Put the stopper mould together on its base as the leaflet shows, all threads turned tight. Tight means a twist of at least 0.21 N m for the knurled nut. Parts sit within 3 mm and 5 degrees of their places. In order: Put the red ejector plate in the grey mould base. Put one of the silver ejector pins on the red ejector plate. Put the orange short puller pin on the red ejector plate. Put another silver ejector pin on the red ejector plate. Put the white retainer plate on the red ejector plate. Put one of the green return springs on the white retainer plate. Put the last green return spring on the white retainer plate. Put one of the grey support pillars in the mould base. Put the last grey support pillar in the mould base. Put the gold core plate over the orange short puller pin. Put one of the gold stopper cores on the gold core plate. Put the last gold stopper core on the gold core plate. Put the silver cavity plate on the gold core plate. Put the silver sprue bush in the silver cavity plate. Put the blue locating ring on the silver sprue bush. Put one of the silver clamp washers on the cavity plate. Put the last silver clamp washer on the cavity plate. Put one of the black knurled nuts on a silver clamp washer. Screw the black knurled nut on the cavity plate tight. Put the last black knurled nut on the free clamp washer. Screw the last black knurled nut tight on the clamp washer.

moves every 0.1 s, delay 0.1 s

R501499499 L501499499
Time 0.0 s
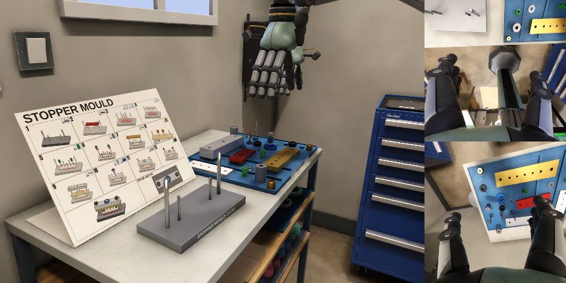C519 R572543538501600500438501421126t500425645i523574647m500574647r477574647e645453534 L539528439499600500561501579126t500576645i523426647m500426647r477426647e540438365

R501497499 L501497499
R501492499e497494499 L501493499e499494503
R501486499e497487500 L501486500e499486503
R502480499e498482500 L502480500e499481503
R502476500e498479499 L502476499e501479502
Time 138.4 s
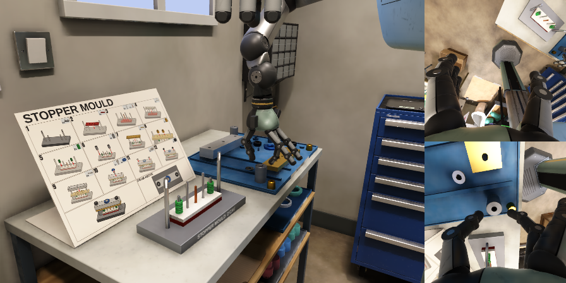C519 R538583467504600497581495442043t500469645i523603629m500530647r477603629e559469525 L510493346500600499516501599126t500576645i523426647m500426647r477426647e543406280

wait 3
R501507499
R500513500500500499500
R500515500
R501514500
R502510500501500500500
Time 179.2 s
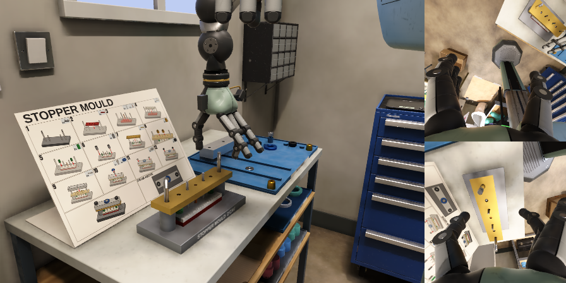C519 R509562432503600498574496433087t500443645i523603629m500548646r477602629e530458496 L511493346500600499516501599126t500576645i523426647m500426647r477426647e543406280

R543495530500508499500t500508499m500489500
R543498530500508499500t500509500m500488500
R542503529500508498500t500509500m500488500e525501530
R541511528500508498500t500509500m500488500
R538520526500507499500t500509500m500489500
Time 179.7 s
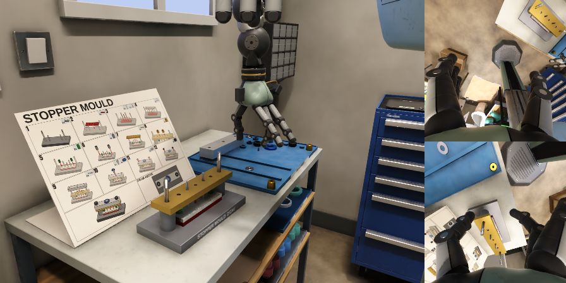C519 R532563448504600497562495422059t500455645i523603629m500531647r477602629e544460515 L511493346500600499516501599126t500576645i523426647m500426647r477426647e543406280

R531531521500505499500t500509500m500495500
R524540516500504499500t500510500m500496500
R516542511500503500500t500511500
R509538506500502500500t500512500
R504529502t500503499m500494498e501516498
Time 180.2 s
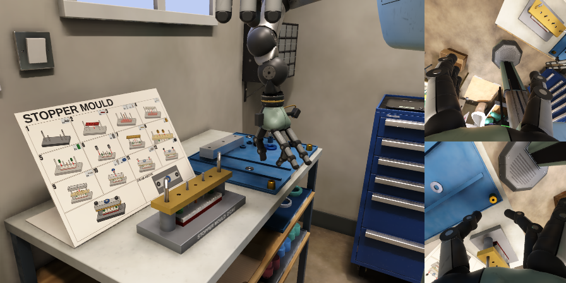C519 R544583456506600496557494418038t500469645i523603629m500524647r477602629e553473520 L510493347500600499516501599126t500576645i523426647m500426647r477426647e543406280

R502521501t500512497i500497502m500480493r500496504e498510496
R502513500t500503500i500499500m500501500r500501500
R502507500t500505499i500499500m500499500r500499500
R501503500t500499501i500502498m500511503r500501499
Ri500501499r500503498
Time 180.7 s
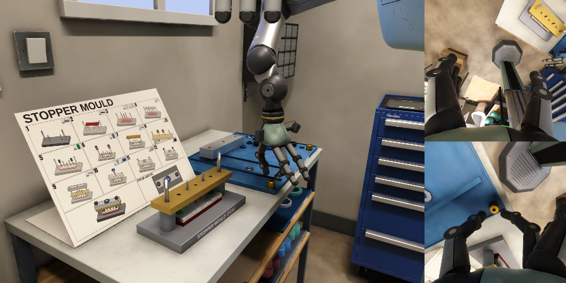C519 R544590456506600496557494418026t500475644i523601630m500518645r477599632e553476519 L510493346500600499516501599126t500576645i523426647m500426647r477426647e543406280

Rt500499501i500501500r500503498
Rr500502498
Ri500501500
Rr500501499
hold
R501500499
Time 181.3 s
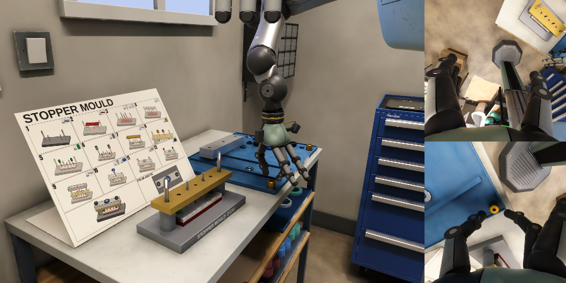C519 R544590456505600496557494418032t500474645i523602630m500524646r477601631e553476519 L510493346500600499516501599126t500576645i523426647m500426647r477426647e543406280

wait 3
R501499500
hold
hold
R501504500500500501500
R501510501499501502500
R502512501
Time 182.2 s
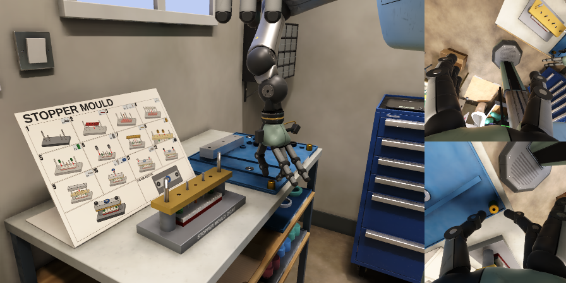C519 R544592456504600496556494418032t500474645i523602630m500524646r477601630e553478519 L510493346500600499516501599126t500576645i523426647m500426647r477426647e543406280

R501510501500500501500
R500507500
R501504499
hold
hold
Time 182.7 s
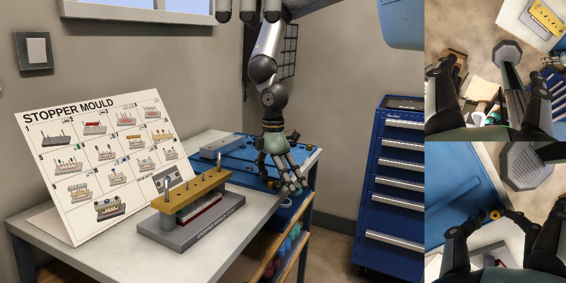C519 R544596456503600496556494417032t500474645i523602630m500524646r477601630e554480519 L510493346500600499516501599126t500576645i523426647m500426647r477426647e543406280

hold
Rt500504500m500497500r500501499
Rt500505500m500496500
Rt500505500m500496500
Rt500505500m500496500
Rt500505500m500496500
Rt500505500m500496500
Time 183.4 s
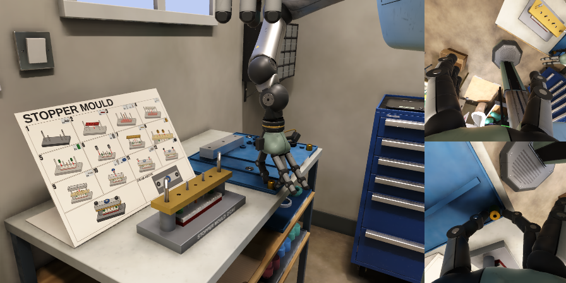C519 R544596456503600496556494417022t500480645i523602630m500519646r477601631e554480519 L510493346500600499516501599126t500576645i523426647m500426647r477426647e543406280

Rt500499500m500496500
Rt500502499i500501499m500497499
Rt500506498i500499501m500492497r500499500
Rt500508497i500494505m500491496r500495504
Ri500492506m500491497r500493505
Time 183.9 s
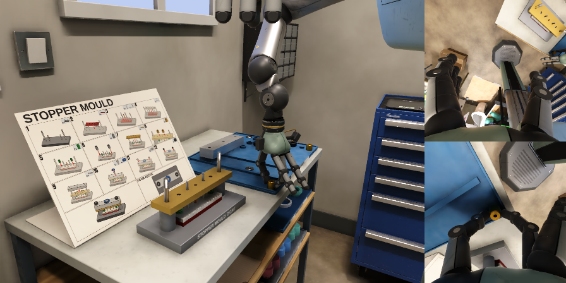C519 R544596456503600496556494417018t500481645i523601631m500517646r477598633e554480519 L510493346500600499516501599126t500576645i523426647m500426647r477426647e543406280

Ri500492506r500494504
Ri500493505r500497502
Ri500493504
Ri500493504r500502499
R501495500i500493504r500502499
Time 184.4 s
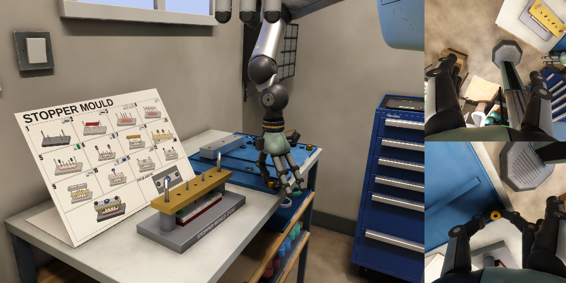C519 R544596456503600496556494417017t500482645i523588640m500517646r477587641e554480519 L510493346500600499516501599126t500576645i523426647m500426647r477426647e543406280

R501488500i500493504
R499478496500499500500
R497468489e488482495
R492467477501497501500
R485474464502495502500
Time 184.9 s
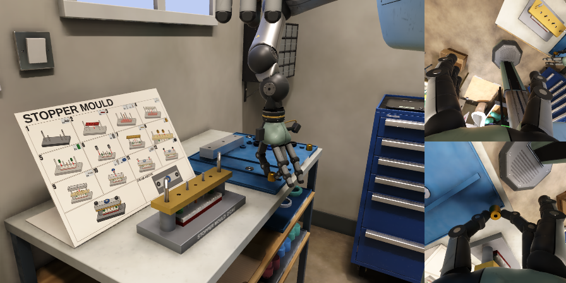C519 R542585453503600496557495418017t500482645i523581644m500517646r477589640e549473517 L511493347500600499516501599126t500576645i523426647m500426647r477426647e543406280

R478481458502494501500
R470485458502493501500
R465486462501493500500
R460486467500493500500
R457485472500492500500e479487467
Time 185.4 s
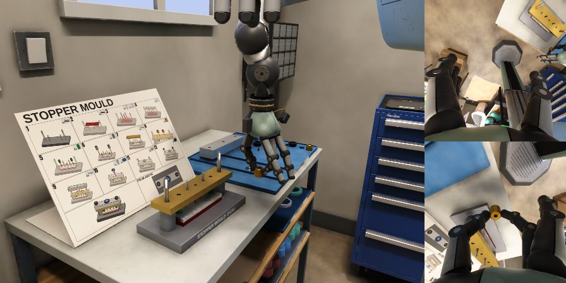C519 R526576432502600499567498426017t500482645i523580644m500517646r477589640e530470496 L510493346500600499516501599126t500576645i523426647m500426647r477426647e543406280

R456486476499492499500e482487468
R453486478499493499500e485489470
R452486479499493499500e487490470
R456487481498493500500e488491471
R461489483498494500500
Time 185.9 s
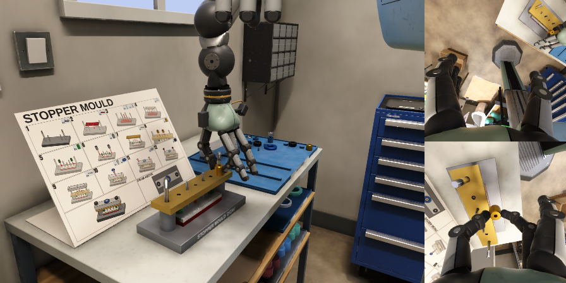C519 R500569419504600498577495436017t500482645i523580644m500517646r477589640e522464479 L510493346500600499516501599126t500576645i523426647m500426647r477426647e543406280

R469492488499495500500
R478496491499497500500
R487501495499498500500
R494503498
R499503500
